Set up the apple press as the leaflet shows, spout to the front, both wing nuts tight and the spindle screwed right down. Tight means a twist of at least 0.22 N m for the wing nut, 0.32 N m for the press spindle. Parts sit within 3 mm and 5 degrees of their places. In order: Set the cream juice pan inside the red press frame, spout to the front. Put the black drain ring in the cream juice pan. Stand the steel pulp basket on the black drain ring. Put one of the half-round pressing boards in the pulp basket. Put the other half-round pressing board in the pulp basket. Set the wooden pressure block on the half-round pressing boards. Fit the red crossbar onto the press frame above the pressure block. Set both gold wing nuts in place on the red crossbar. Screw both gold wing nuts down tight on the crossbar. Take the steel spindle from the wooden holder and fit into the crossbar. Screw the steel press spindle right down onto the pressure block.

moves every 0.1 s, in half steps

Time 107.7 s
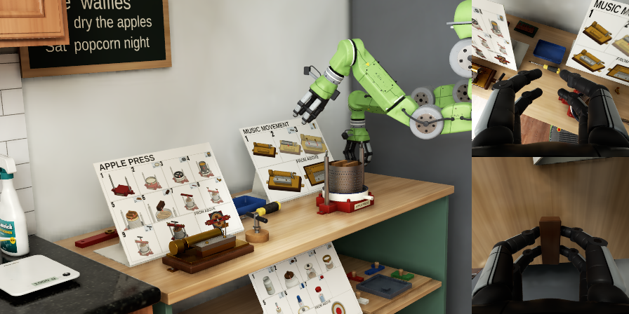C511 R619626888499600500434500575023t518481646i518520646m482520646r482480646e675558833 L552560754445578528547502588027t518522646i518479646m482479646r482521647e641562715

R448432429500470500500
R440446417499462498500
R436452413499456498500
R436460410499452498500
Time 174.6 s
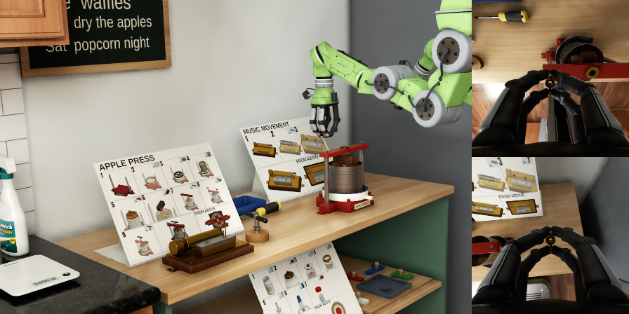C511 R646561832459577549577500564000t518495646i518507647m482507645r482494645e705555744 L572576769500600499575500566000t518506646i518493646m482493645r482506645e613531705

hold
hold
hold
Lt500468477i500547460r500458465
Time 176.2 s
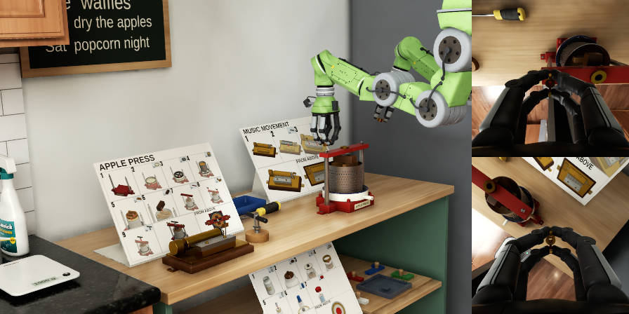C511 R627572816466594504510499599000t518495646i518507647m482506645r482494645e693545757 L572583769500600499575500566000t518506646i518493646m482493645r482506645e613536706

R459520472500442473500
R458520473502442474500
R456522469506442475500
R454522468508444476500
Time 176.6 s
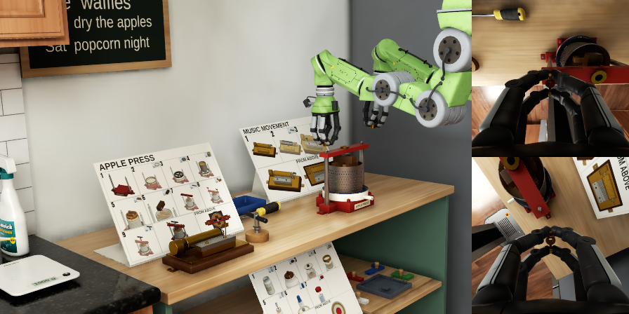C511 R619577811484599496469499595000t518495646i518507647m482506645r482494645e682539761 L572583769500600499575500566000t518506646i518493646m482493645r482506645e613536706

R454526465510446477500e440508503 Le498496503
R452524464512452481500e445508494
R458522466511462486500
R466516472507472490500
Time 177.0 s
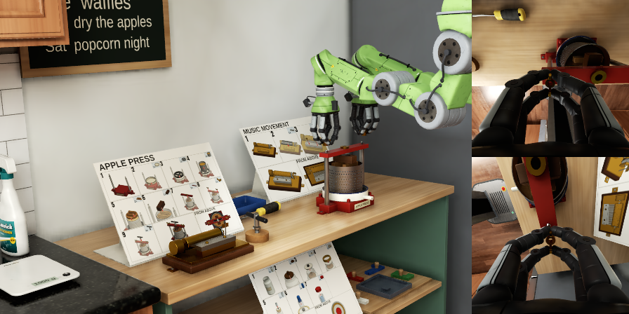C511 R610582804499600500441499580000t518495646i518507647m482506645r482494645e671540760 L572583769500600499575500566000t518506646i518493646m482493645r482506645e614536705

R480512483504484495500
R493504492
hold
hold
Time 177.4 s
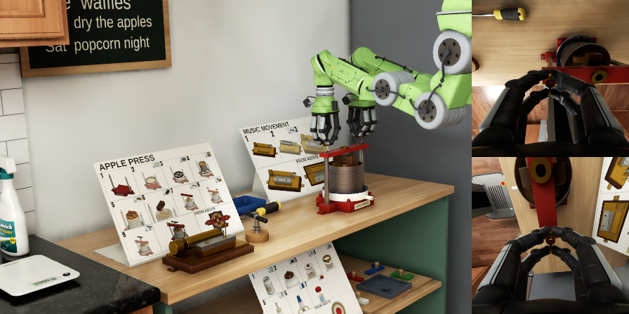C511 R608583803500600501437499577000t518495646i518507647m482506645r482494645e669540759 L572583769500600499575500566000t518506646i518493646m482493645r482506645e614536705

hold
hold
R501498496
hold
hold
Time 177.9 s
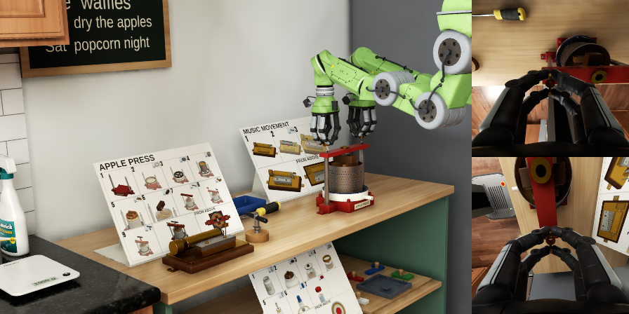C511 R608583803500600501437499578000t518495646i518507647m482506645r482494645e669540759 L572583769500600499575500566000t518506646i518493646m482493645r482506645e614536705

hold
R504500495502500501500 L502500494
R506502492 L504502491
R505504494 L504504491500502500500
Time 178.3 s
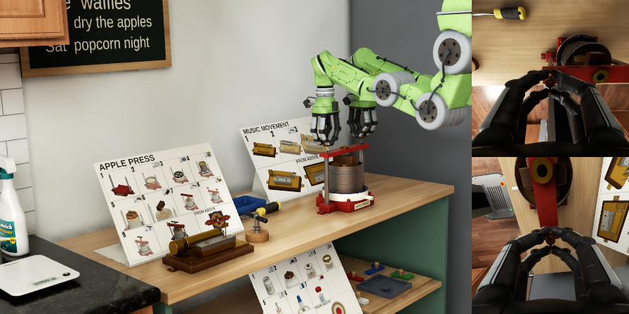C511 R608583802499600501437498578000t518495646i518507647m482506645r482494645e670541758 L572584768500600499575500566000t518506646i518493646m482493645r482506645e614536705

R504506495 L504506495
R502506497 L502508497
R501508498 L501508498
R501506498 L501508498
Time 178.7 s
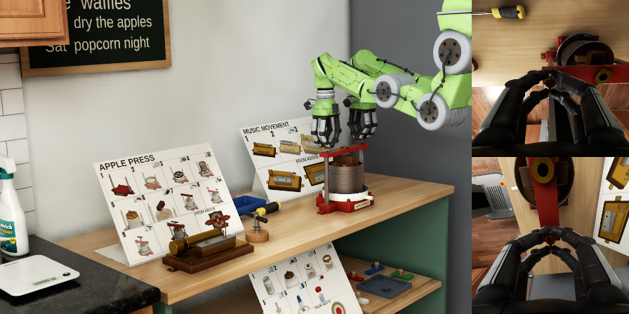C511 R608585802499600501437499578000t518495646i518507647m482506645r482494645e670542758 L572585768500600499576500565000t518506646i518493646m482493645r482506645e614537705

R501506498 L501506498
R502506497 L502506497
R502506497 L502506497
R502504497
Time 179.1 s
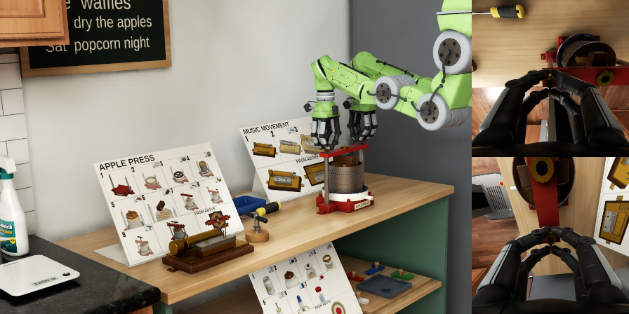C511 R608587802499600501437498578000t518495646i518507647m482507645r482494645e670543758 L572587768500600499576500565000t518506646i518493646m482493645r482506645e614538704

hold
R502500497
hold
R502500497501508498500 L502498497498508499500
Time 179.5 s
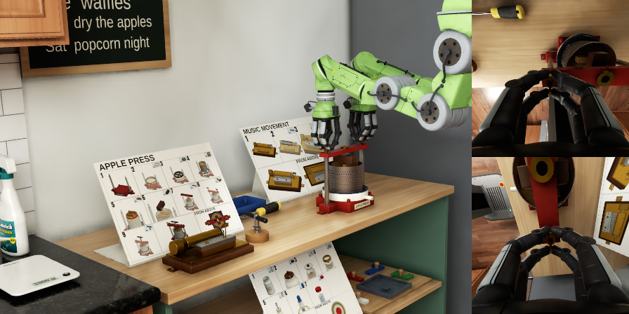C511 R608587802498600501437498578000t518495646i518507647m482507645r482494645e670543758 L572587768500600499576500565000t519506646i518493646m482493645r482506645e614539704

R501500496501548498500 L502498497498546499500
R501498496501594498500 L501496496500590500500
R501498496501620498500 L501496496500614500500
R500498497501626498500 L501496496500620500500
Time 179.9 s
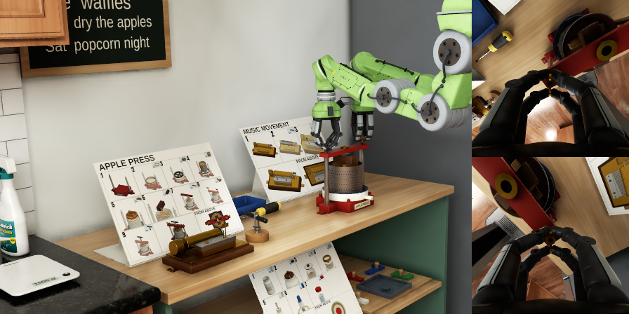C511 R608587802500600502497498600000t519495646i518507647m482507645r482494645e671540757 L572587768499600499600501509000t519506646i518493646m482493645r482506645e614541705

R500498497500626497500 L501496496498620499500
R500498497498624499500 L501496496498618499500
R500498497500626500500 L501496496498620499500
R501498498501618498500 L501496496500620500500
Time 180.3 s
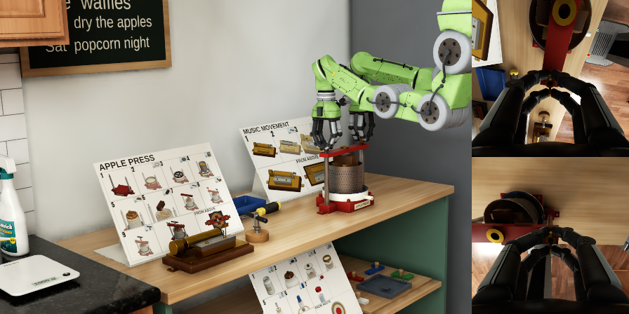C511 R608587803501600501568499573000t518495646i518507647m482507645r482494645e671532757 L572587768499600500579500439000t519506646i518493646m482493645r482506645e614545705

R500498497500576497500 L501496496500620500500e498504503
R501498496498530499500 L501496496500620500500
L501496496499620502500t500469478m500543464r500458466
L502496494499620502500
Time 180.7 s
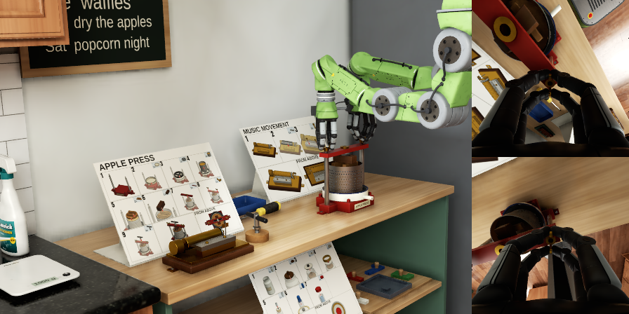C511 R608587803502600501589498546000t519495646i518507647m482507645r482494645e670531757 L572587768500600501507501400000t519506646i518493646m482493645r482506645e613547705

Re488540509 L501496496499620502500e500488500
L501496496500620500500
L502496494500620500500e498492503
L501496496500620500500e496498505
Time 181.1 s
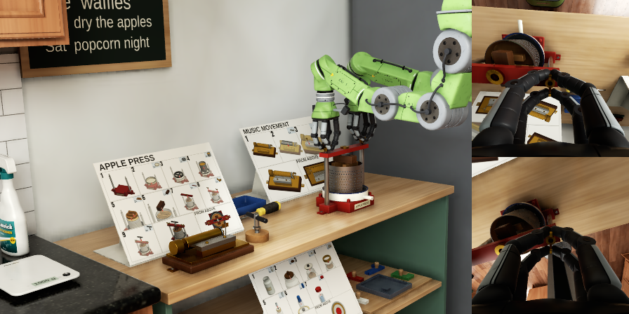C511 R608587803502600501589498546000t519495646i518508647m482507645r482494645e670536757 L572587768501600501423501436000t519506646i518493646m482493645r482506645e613546705

L501496496502620501500e498498503
L501496496502620501500e496498505
L501496496502620501500e496496505
L501496496502620501500e496496505
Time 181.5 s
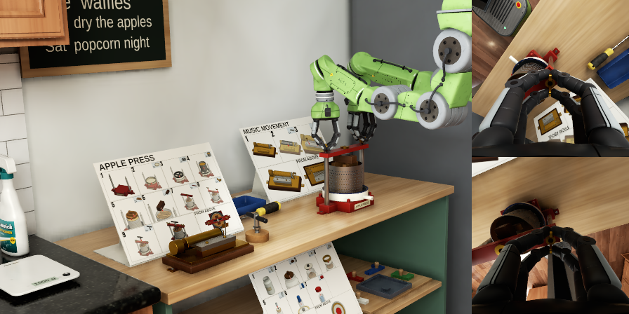C511 R608587803502600501588498547000t519495646i518508647m482507645r482494645e670536757 L572587768501600500400501505000t519506646i518493646m482493645r482506645e613546705

L501496496502620501500e496496505
L501496496502620501500e496500505
L501496496502620501500e496500505
L501496496502620501500e496496505
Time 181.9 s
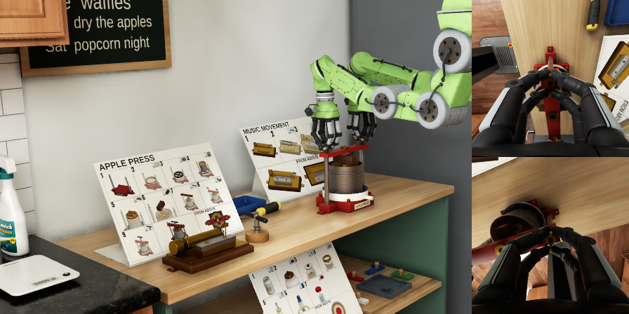C511 R608587803501600501588498547000t519495646i518508647m482507645r482494645e670536757 L572587768501600499446501584000t519506646i518493646m482493645r482506645e613546706

L501496496500620500500
L501496496501620498500
L501496496501620498500
L501496496501612498500
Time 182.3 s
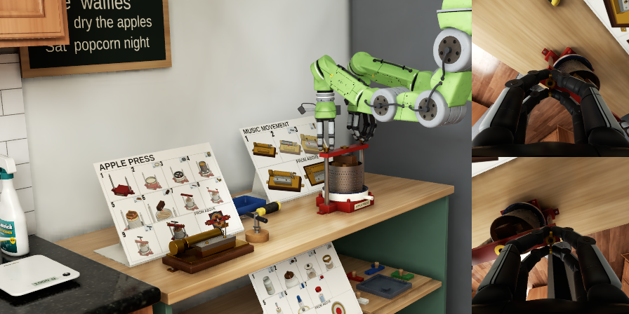C511 R608587803501600501588498547000t519495646i518508647m482507645r482494645e670536757 L572587768501600499527501596000t519506646i518493646m482493645r482506645e613547707

L501496496501574498500
hold
hold
Ri500453462m500457462 L501496496500500500500
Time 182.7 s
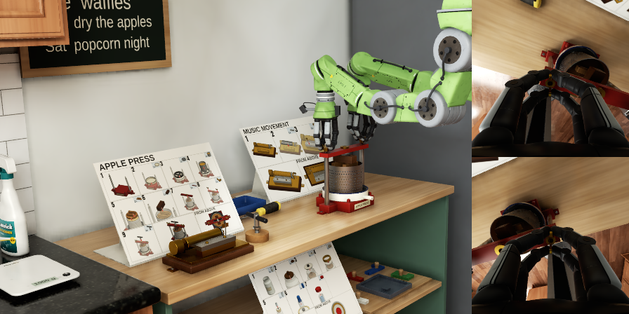C511 R608587803501600501588498547000t519495646i518508647m482507645r482494645e670536757 L572587768501600499548501588000t519506646i518493646m482493645r482506645e612549707

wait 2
Rt500526483i500462474m500464474r500533477 Lt500475485i500539472m500535475r500465476
Rt500509495i500485493m500486493r500513494 Lt500491496i500515493m500514494r500487494
Rt500499500i500500501m500501500r500499500 Lt500501500i500500501m500500501r500500501
Rt500499500i500501500 Lt500501500i500499500m500499500r500501500
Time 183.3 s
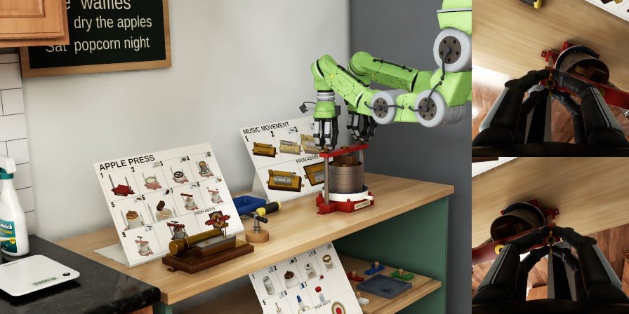C511 R608587803501600501588498547000t519494646i518509647m482508646r482492646e670536758 L572587768500600499548501588000t519507647i518492647m482492646r482508646e612549707

Rt500499500i500501500m500501500r500499500 Lt500501499i500499499m500498499r500501499
Rt500498499i500501499m500501499r500499499 Lt500501499i500498499m500498499r500501499
Rt500494500i500505499m500505500r500494500 Lt500505499i500494499m500495499r500504499
Rt500488500i500511499m500512500r500488501 Lt500512500i500487500m500489501r500512500
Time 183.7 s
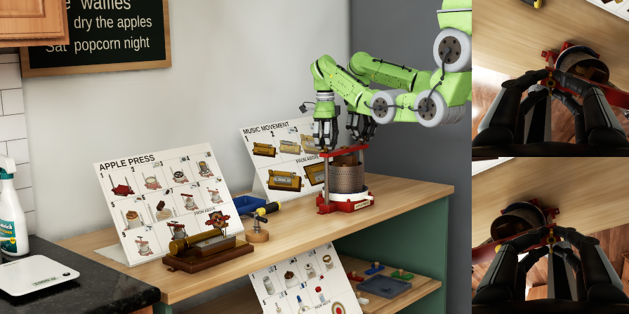C511 R608587802502600500588498547008t519489646i518513647m482512646r482489645e670535758 L572587768501600499548501588008t519512646i518488646m482489646r482511646e612549707

Rt500484500i500517498m500518500r500483501 Lt500516500i500485500m500485501r500516500
Ri500512500m500512501r500488501 Lt500512501r500512501
R503498500t500493500i500506500 Lt500506500
hold
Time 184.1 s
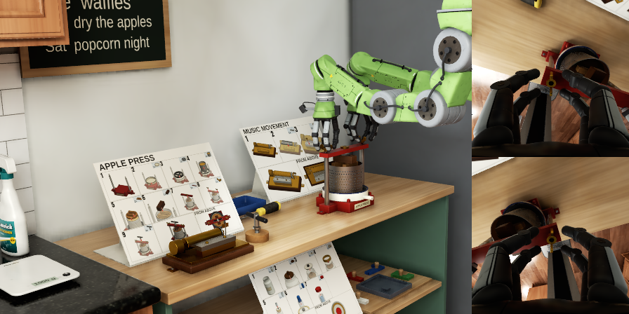C511 R608587802502600500588498547035t519475646i518526646m482526647r482475646e670535758 L572587768501600499548501588034t519526646i518475646m482475647r482525647e612549707

R503498500500492500500 L502500497500492500500r500501500
R504498498500450500500 L502498497500450500500
R504498498500406500500e496528502 L502498497500404500500
R502498497500380500500 L502498497502378501500
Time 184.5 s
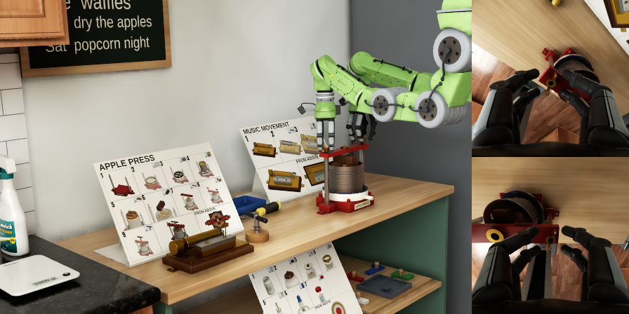C511 R608587803502600501560498580035t519475646i518526646m482526647r482475647e670538758 L572587768501600499506501600035t519526646i518475646m482475647r482525647e612547706

R502500497500374500500 L502498497502374501500
R502498497499372502500 L501498498500374500500
R504500498499372502500e495530506 L501498498500372500500e498480499
R503498500500374500500 L501498498500374500500
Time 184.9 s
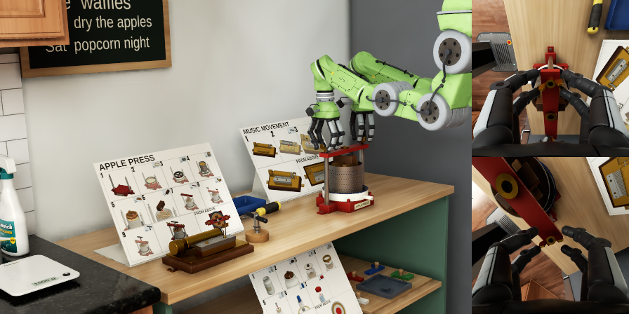C511 R608587802500600501475499597035t519475646i518526646m482526647r482475647e669544758 L572587768501600500425500566035t519526646i518475646m482475647r482525647e613543705

R503500500500374500500 L502498497500374500500
R501496498500374500500e496504505 L501496498500374500500
R504500498500374500500e498498506 L502500497500374500500e500480500
R502498497500374500500e498494503 L502498497500374500500e499494502
